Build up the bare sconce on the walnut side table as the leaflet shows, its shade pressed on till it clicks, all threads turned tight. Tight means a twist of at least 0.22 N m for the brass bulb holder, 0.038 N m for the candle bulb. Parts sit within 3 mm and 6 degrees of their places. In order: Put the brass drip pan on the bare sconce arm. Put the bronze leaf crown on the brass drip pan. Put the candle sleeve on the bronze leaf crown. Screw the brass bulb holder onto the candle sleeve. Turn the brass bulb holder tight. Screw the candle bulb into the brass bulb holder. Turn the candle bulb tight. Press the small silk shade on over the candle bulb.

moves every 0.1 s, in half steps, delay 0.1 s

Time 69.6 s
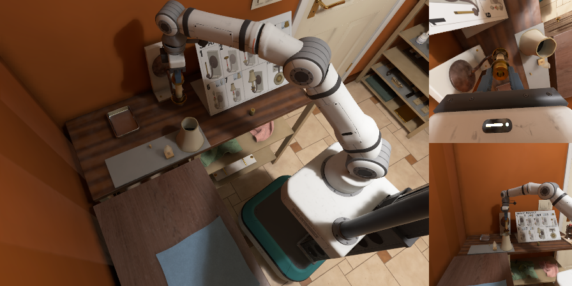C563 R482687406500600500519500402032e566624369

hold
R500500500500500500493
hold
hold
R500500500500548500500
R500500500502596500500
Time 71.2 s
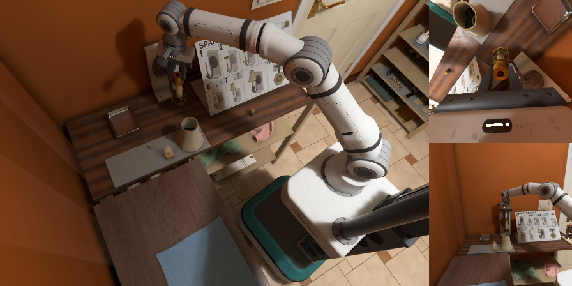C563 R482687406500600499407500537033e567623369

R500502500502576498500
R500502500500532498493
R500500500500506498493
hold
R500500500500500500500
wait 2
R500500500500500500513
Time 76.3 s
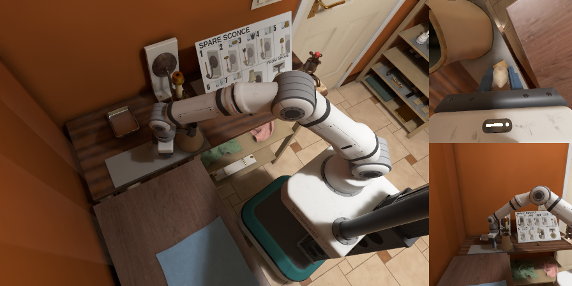C563 R475731356500600500506500400032e556629347

hold
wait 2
R500466500
R500432502500494500500
R504410516500470500500
R505412532498442500500
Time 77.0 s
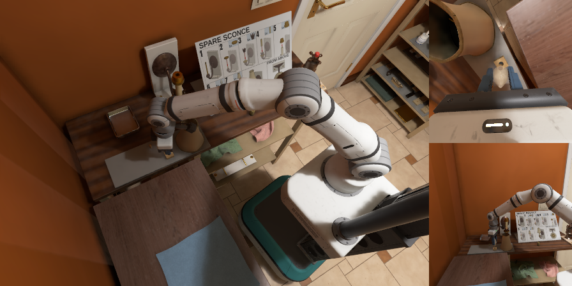C563 R475722356500600500509500400031e558626347

R505418548498416500500
R508424554498400498500
R509428557500394498500
R509430557498392500500
R509430557498392500500
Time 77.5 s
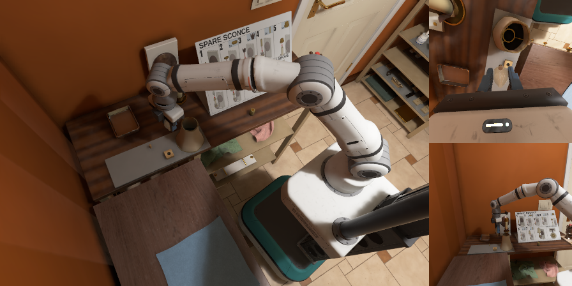C563 R477702369500600500579500438031e564620352

R509430557498392500500
R507430556500392500500
R507430558498392500500
R509432557498392500500
R510436561498394500500
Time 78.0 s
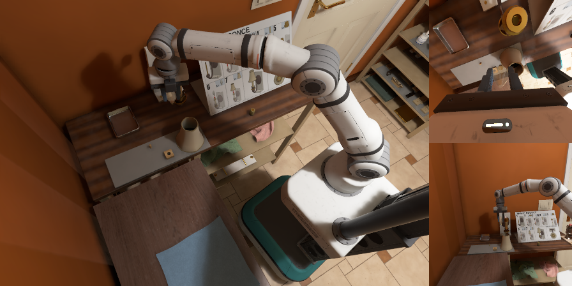C563 R479683384500600500595500530031e568618358

R510448570500408500500
R510462580500430500500
R511482577498460500500
R511494565
R506500538
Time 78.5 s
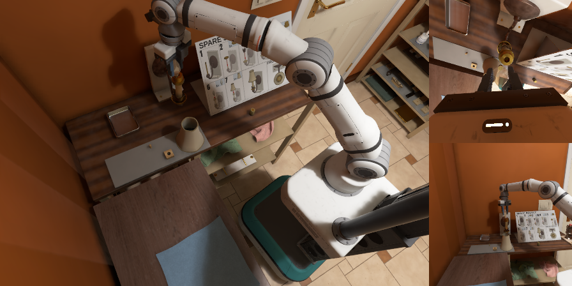C563 R482673402500600499560501580031e567622367

R501500514502500500500
hold
hold
R500508500
R498514498
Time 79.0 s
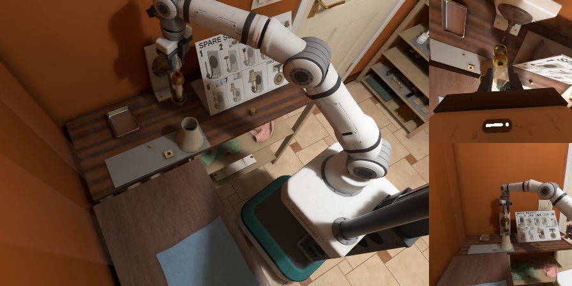C563 R482674406500600500560500580031e566624369

R498518498
R498516500
R500514500
R502512500
R502508500
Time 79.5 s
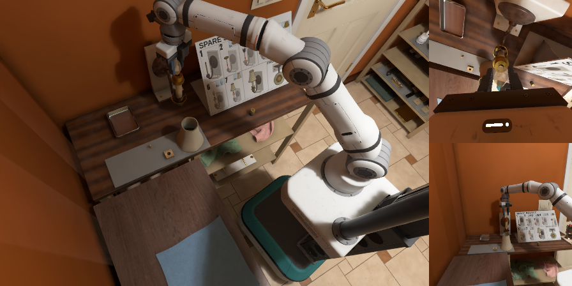C563 R482678406500600500560500580032e566624369

hold
hold
R500504498500550500500
R500504498500600500500
R498504498502624500500
R498504498502626500500
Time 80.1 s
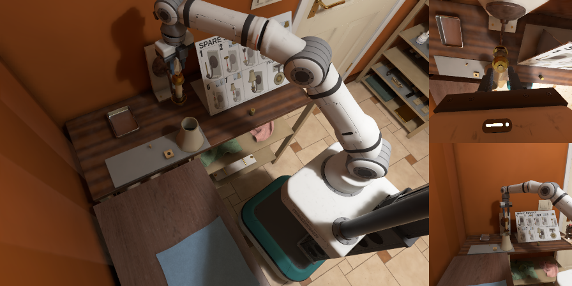C563 R482678406500600500583500556031e567623369

R497504497502626500500
R497504497502626500500
R497504497502626500500
R495504497502626500500
R495504497500626500500
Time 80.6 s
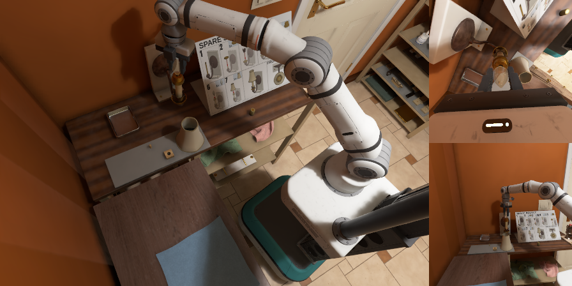C563 R482678406500600501586500450031e567623369

R495502497500626500500
R494502499502626500500
R494502499502628500500
R494502499502628502500
R494502499502626502500
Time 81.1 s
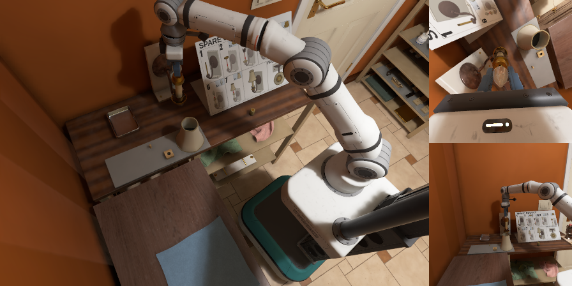C563 R482678406501600500492500400031e566624369

R494502501502626500500
R496502501502626500500
R496502501502626502500
R496500501504626501500
R496500501502628500500
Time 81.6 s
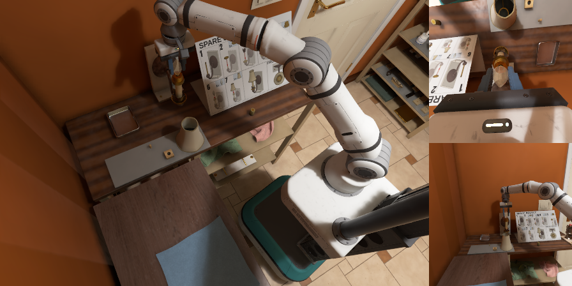C563 R482679406500600500407500464031e566623369

R496500501502628500500
R496500501502626500500
R496500501502626500500
R496500501502626502500
R496500501504626501500
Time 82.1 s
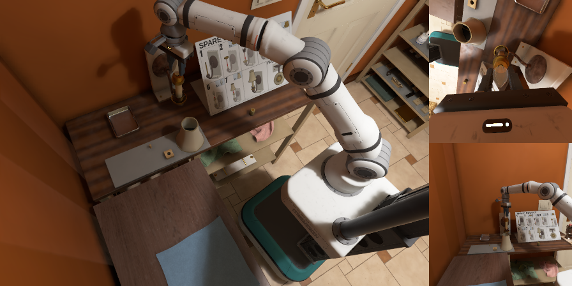C563 R482679406501600499427501568031e566624369

R498500500504626499500
R498500500502618500500
R498500500502576502500
R498500500502532502500
hold
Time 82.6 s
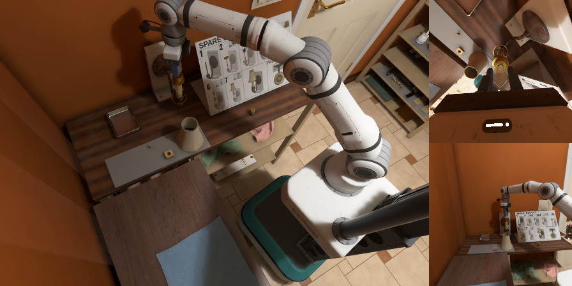C563 R482679406500600500517500599031e567623369

R498498500500500500500
hold
hold
R498500500500500500509
hold
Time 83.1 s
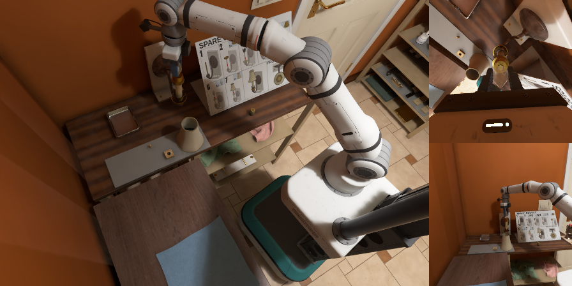C563 R482679406500600500520500598031e567623369

hold
hold
R500498498500492502500
R500496498500450502500
R502496500498404500500
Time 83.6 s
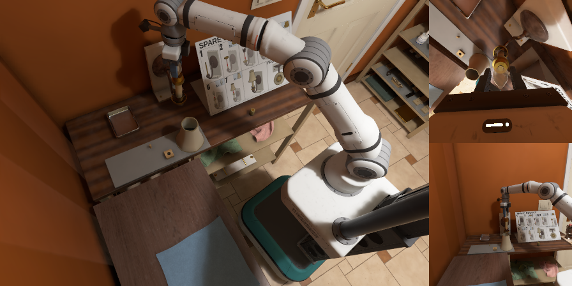C563 R481679406500600500515500599040e566624369

R502496500498380500500
R500500500498376500500
R500498500498374500500
R500500500498374500500
R500500500498374500500
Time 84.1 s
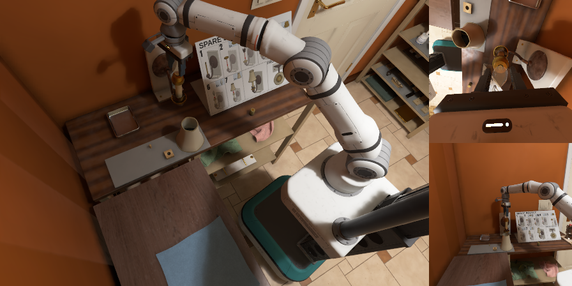C563 R482678406500600500420500560040e566624369

R502500500498376500500
R502498500498376500500
R500500500498374500500
R500500500498374500500
R500500500498376500500
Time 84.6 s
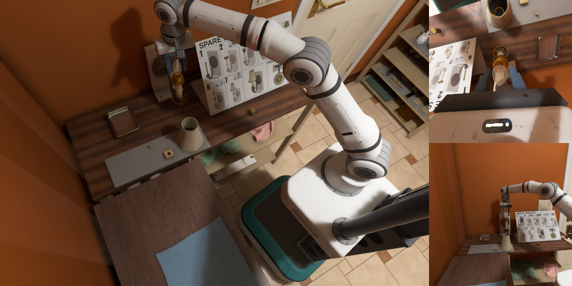C563 R482678406500600500411500454040e566624369

R500498500498376500500
R500498500498374500500
R500500500498374500500
R502500500498374500500
R502500500498376500500
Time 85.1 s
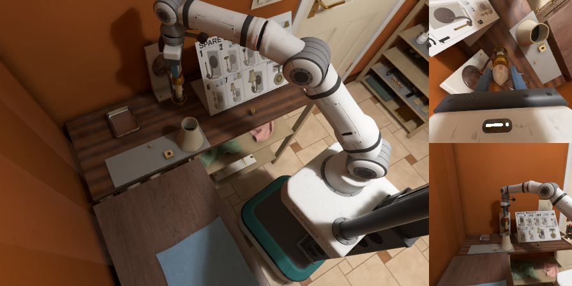C563 R482678406500600500503500400040e566624369

R500500500498376500500
R500500500498376500500
R500500500498374502500
R500498500498374502500
R500498500498374500500
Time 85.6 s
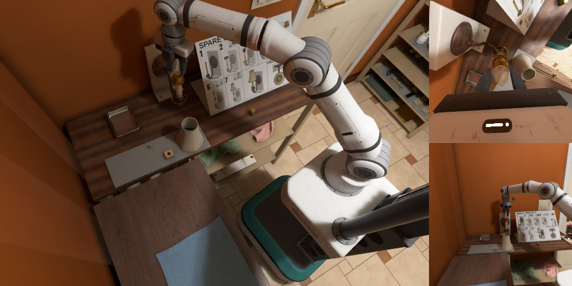C563 R482678406500600500591500459040e567623369

R500500500498376500500
R500500500498376500500
R502498500498374500500
R500500498498382500497
R500500498498424500500
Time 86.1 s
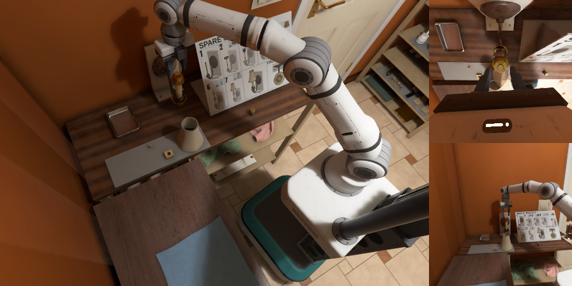C563 R482678406500600500577500564040e566623369

R500500500500470502497
hold
R500498500500502500497
hold
R500500498500500500497
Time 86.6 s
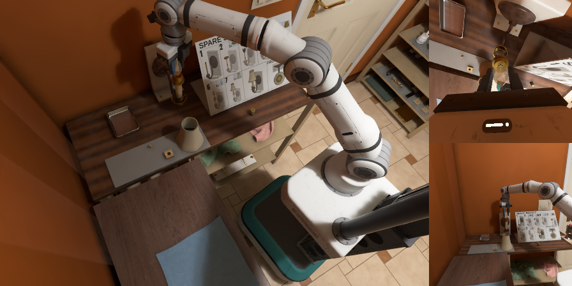C563 R482678406500600500560500580032e567623369

hold
hold
hold
R500500498500550500500
R500500498500600500500
R500500498502624500500
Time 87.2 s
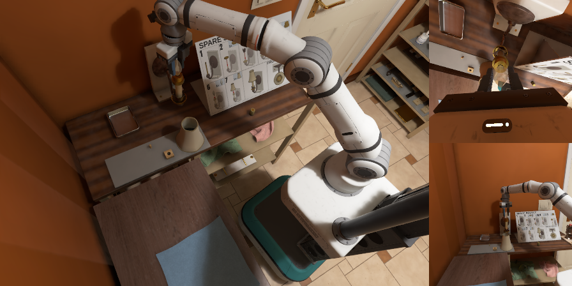C563 R482678406500600500569500572031e567623369

R500500498502626500500
R500500498502628500500
R499500496502628500500
R497500497502626498500
R497500497500626500500
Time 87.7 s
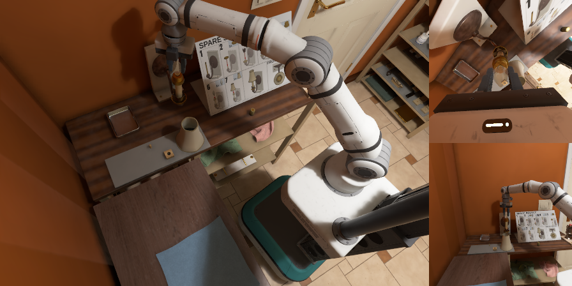C563 R482678406500600501595501470031e567623369

R497500497502626500500
R498500498502626500500
R496502499502626500500
R496502499502628502500
R496502499502628502500
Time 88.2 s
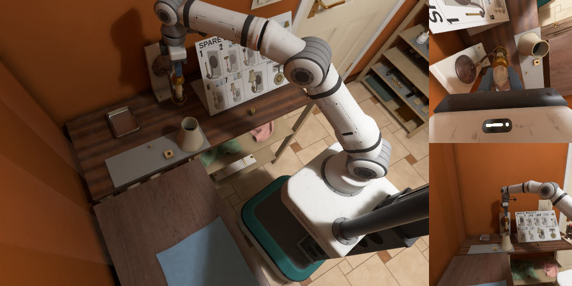C563 R482678406501600500515500401031e566623369

R496502501502626500500
R496502501502626500500
R498502500502626500500
R498502500502628502500
R498502500502628500500
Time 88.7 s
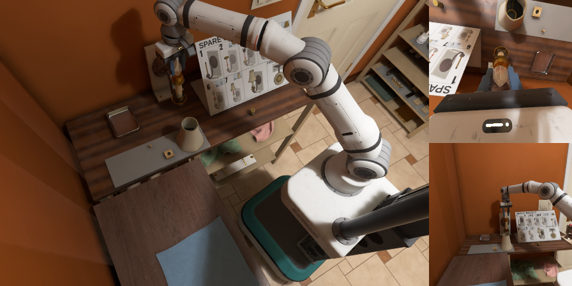C563 R482679406501600500417501444031e566624369

R498502500502626500500
R498502500502624500500
R498502500502624500500
R498502500502626500500
R498502500502626500500
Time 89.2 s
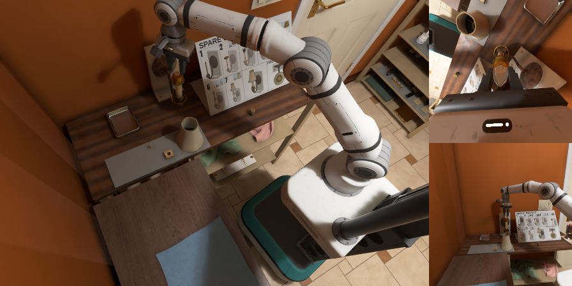C563 R482679406500600499414501551031e566624369

R498502500504624499500
R498502500504624499500
R498502500502618500500
R498502500502576502500
R498502500502530502500
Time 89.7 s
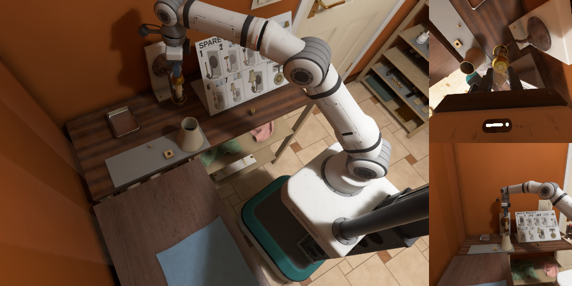C563 R482679406500600500507500600031e566624369

hold
hold
R498502500500498500509
hold
hold
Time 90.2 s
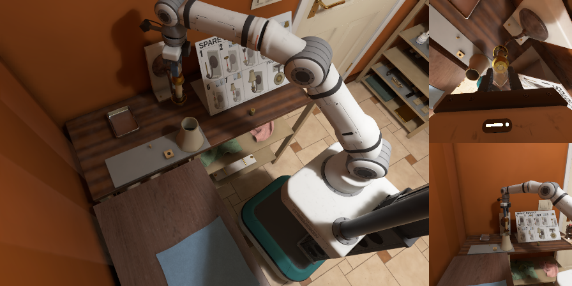C563 R482679406500600500520500598035e567623369

hold
R502498498500492500500
R502498498498450500500
R502498500498406500500
R502496502498382500500
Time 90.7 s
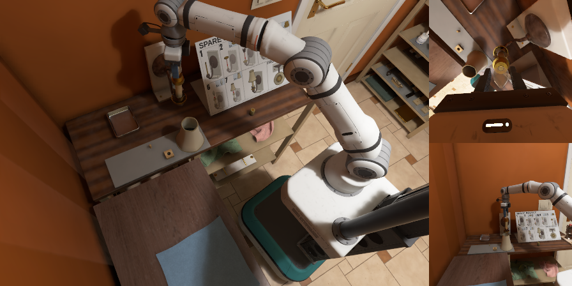C563 R482679406500600500497500600040e567623369

R502498500498378500500
R500500500498378500500
R500500500498378500500
R500500500498378500500
R500500500498376500500
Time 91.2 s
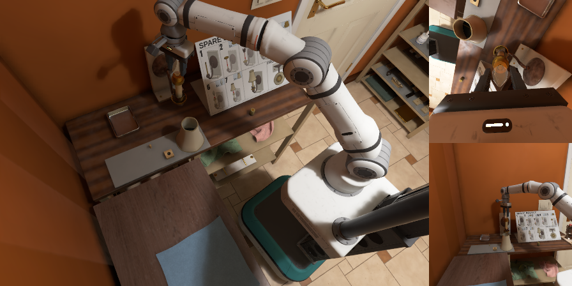C563 R482679406500600500410500543040e567623369

R500500500498376500500
R500498500498386500497
R500498498498426500496
hold
R500500500
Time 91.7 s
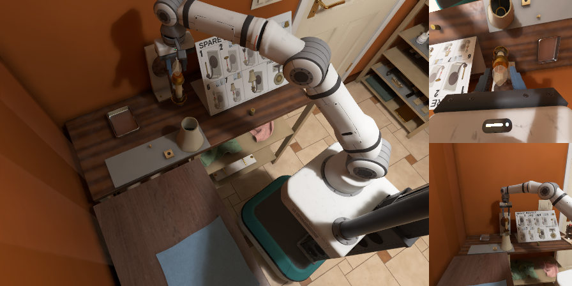C563 R482679406501600500409500458036e566624369

R500500500500500500497
hold
R500500500500500502497
hold
hold
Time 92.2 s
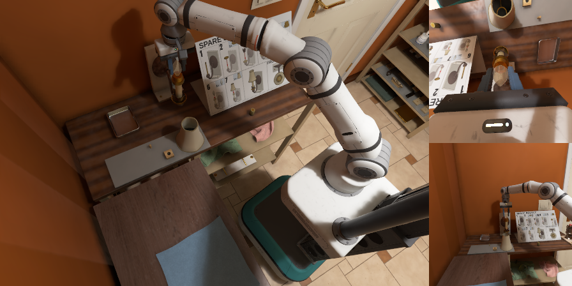C563 R482679406500600500409500458032e567623369

hold
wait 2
R500500498500550500500
R500500498502598500500
R500500498502620500500
R500500498502622500500
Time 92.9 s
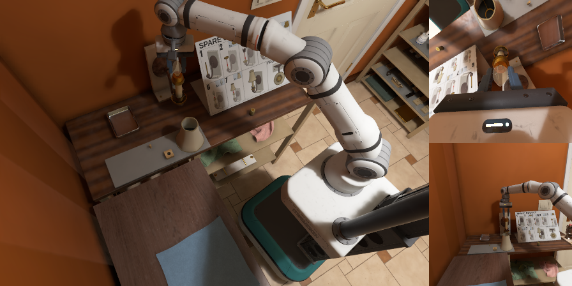C563 R482679406500600500400500501032e567623369

R498500498500624500500
R498500498502624500500
R498502500502622500500
R498502500502622500500
R500502500502624500500
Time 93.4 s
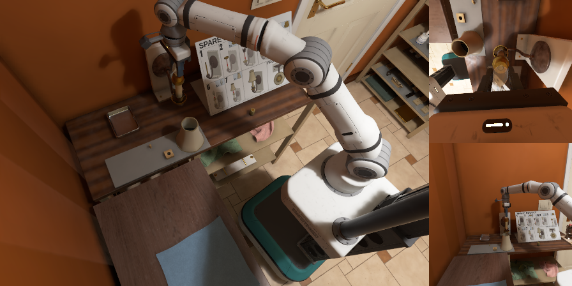C563 R482679406500600500455500589032e567623369

R500500500502616500500
R502500500500574500500
R500500500500530500500
hold
hold
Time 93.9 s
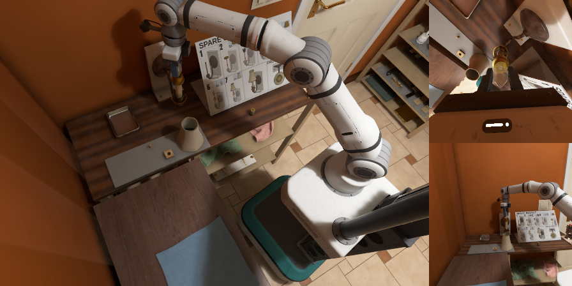C563 R482679406500600500519500598032e567623369

R500500500500500500512
hold
hold
hold
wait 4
R502468500
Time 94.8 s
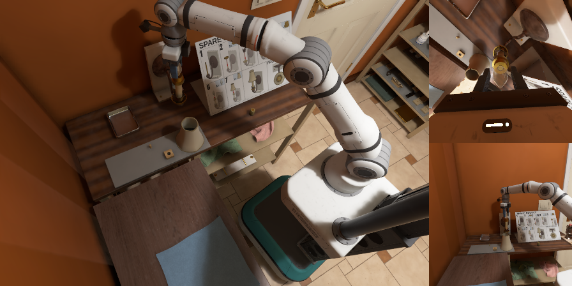C563 R482679406500600500520500598044e567623369

R503436495500500502500
R509418477502496508500
R520422452503492514500
R532440423505490521500
R542464404504486528539
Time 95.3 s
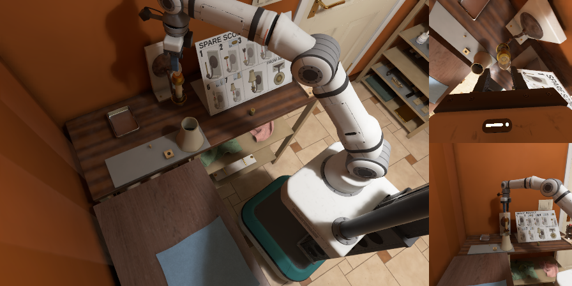C563 R484665401495600501517500599044e572617365

R547480393503484532500
R549484390503484532500
R546496393502482534500
R541516400500480537500
R522554435498480537500
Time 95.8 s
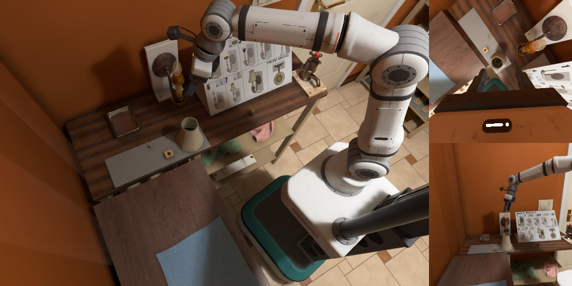C563 R495660375467594501503500600065e603595348

R502586473496482538500
R485602505495484534500
R483596516496486530500
R483588516496486526500
R485582516495488524500
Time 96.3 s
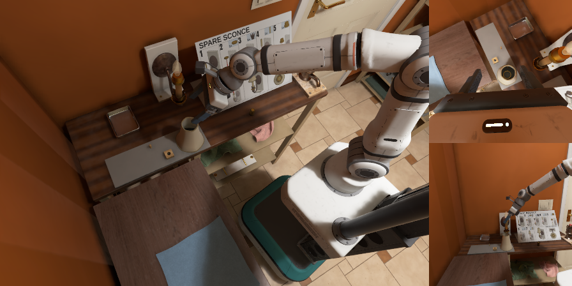C563 R497679367440580492488500599083e610592346

R485578516495490524500
R487570513497492521500
R490564510499496515500
R495550505
R498526502
